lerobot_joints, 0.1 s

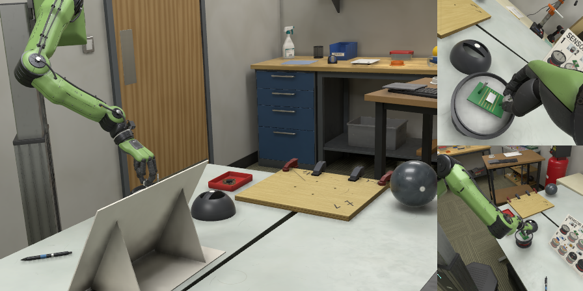R joints -36 48 93 -40 83, 265 -500 875, 0 0 -100, 68 -74 0, 10, tips 16 34 124, 24 59 125, 6 59 125, -10 43 56. Torso joints 904. Base. Camera 133 -2298 1446, 20 95 -25, 97 -22 -5
{"j1.pos": -36.5, "j2.pos": 48.1, "j3.pos": 93.2, "j4.pos": -39.8, "j5.pos": 82.8, "grip.pos": 10, "thumb_x.pos": 16.2, "thumb_y.pos": 34.4, "thumb_z.pos": 124.2, "index_x.pos": 24.1, "index_y.pos": 59.4, "index_z.pos": 125.2, "middle_x.pos": 5.6, "middle_y.pos": 58.8, "middle_z.pos": 124.7, "ring_x.pos": -10.0, "ring_y.pos": 43.5, "ring_z.pos": 55.8, "t1.pos": 903.7, "forward.pos": 0.0, "left.pos": 0.0, "turn_left.pos": 0.0}

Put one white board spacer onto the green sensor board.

{"j1.pos": -32.6, "j2.pos": 43.8, "j3.pos": 87.6, "j4.pos": -37.0, "j5.pos": 77.7, "grip.pos": 0, "thumb_x.pos": 16.2, "thumb_y.pos": 41.4, "thumb_z.pos": 122.4, "index_x.pos": 23.4, "index_y.pos": 56.2, "index_z.pos": 124.2, "middle_x.pos": 5.5, "middle_y.pos": 55.5, "middle_z.pos": 123.3, "ring_x.pos": -10.0, "ring_y.pos": 43.1, "ring_z.pos": 55.8, "t1.pos": 903.8, "forward.pos": 0.0, "left.pos": -0.1, "turn_left.pos": 0.0}
